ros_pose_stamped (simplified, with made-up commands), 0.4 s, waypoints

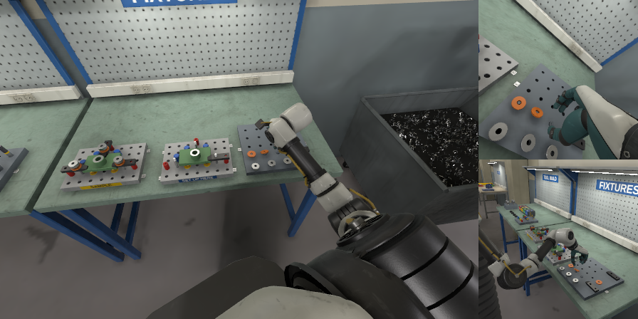R 482 -445 967, 0 0 -100, 93 -38 0, 36, tips 15 21 124, 24 72 125, 6 72 125, -10 40 66, -21 39 60. Base. Head -30 50. Camera 59 -44 1535, 56 -32 -77, -50 -87 0
pose: {position: {x: 0.4824, y: -0.4449, z: 0.9669}, orientation: {x: 0.830, y: 0.558, z: -0.002, w: 0.000}}
gripper: {position: 0.0359}
thumb: {thumb_x: 0.0150, thumb_y: 0.0212, thumb_z: 0.1243}
index: {index_x: 0.0236, index_y: 0.0721, index_z: 0.1251}
middle: {middle_x: 0.0063, middle_y: 0.0723, middle_z: 0.1255}
ring: {ring_x: -0.0097, ring_y: 0.0402, ring_z: 0.0661}
little: {little_x: -0.0213, little_y: 0.0390, little_z: 0.0597}
base: {forward: 0.0000, left: 0.0000, turn_left: 0.000}
head: {pan: -0.522, tilt: 0.871}

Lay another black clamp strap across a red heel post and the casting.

pose: {position: {x: 0.4405, y: -0.5645, z: 0.9530}, orientation: {x: 0.831, y: 0.557, z: -0.002, w: 0.001}}
thumb: {thumb_x: 0.0150, thumb_y: 0.0213, thumb_z: 0.1243}
index: {index_x: 0.0236, index_y: 0.0727, index_z: 0.1252}
middle: {middle_x: 0.0062, middle_y: 0.0723, middle_z: 0.1255}
ring: {ring_x: -0.0097, ring_y: 0.0402, ring_z: 0.0663}
little: {little_x: -0.0207, little_y: 0.0390, little_z: 0.0592}
